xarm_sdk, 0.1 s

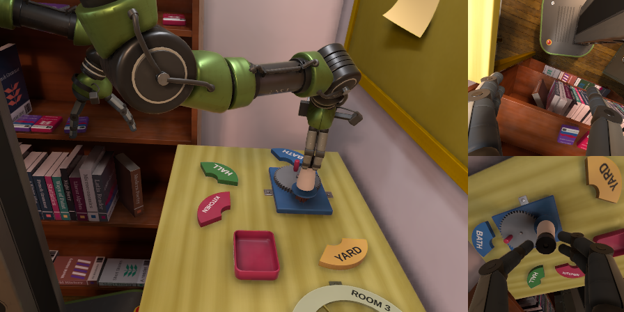R 566 -46 936, 0 0 -100, -46 -89 0, 38, tips 0 -28 146, 12 27 146, -12 27 147. L 107 221 913, 10 0 -100, -100 0 -10, 126, tips 0 75 145, 12 -74 147, -12 -74 147. Camera 174 -642 1339, 28 81 -51, 96 -28 7
right.set_servo_cartesian([566.3, -45.8, 936.3, -180.0, 0.1, -27.6])
right.set_gripper_position(257)
right.move_thumb(0.0, -28.4, 145.8)
right.move_index(11.5, 26.5, 146.1)
right.move_middle(-11.5, 27.0, 146.9)
left.set_servo_cartesian([106.5, 221.3, 912.7, -174.5, -0.1, -90.1])
left.set_gripper_position(850)
left.move_thumb(0.0, 75.2, 145.4)
left.move_index(11.5, -74.1, 146.5)
left.move_middle(-11.5, -74.1, 146.5)

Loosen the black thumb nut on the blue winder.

right.set_servo_cartesian([566.5, -45.5, 936.2, -179.9, 0.0, -27.9])
right.set_gripper_position(254)
right.move_thumb(0.0, -28.3, 145.9)
right.move_index(11.5, 26.4, 146.0)
right.move_middle(-11.5, 26.9, 146.9)
left.set_servo_cartesian([106.9, 221.3, 912.7, -174.5, -0.1, -90.0])
